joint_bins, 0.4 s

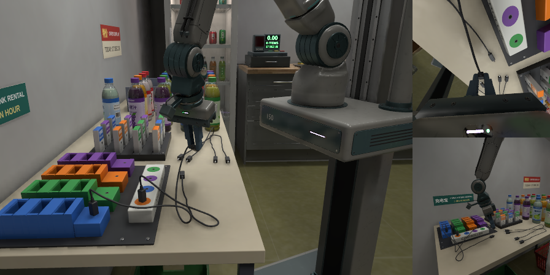R joints 5 37 12 122 -32 39 -9, 432 -18 102, -20 -24 -95, 68 -73 5, 12. Torso joints 592. Base. Camera 707 685 357, -38 -87 -30, -92 40 0

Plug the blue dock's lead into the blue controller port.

153 118 145 131 143 82 114 0 128 128 128 128
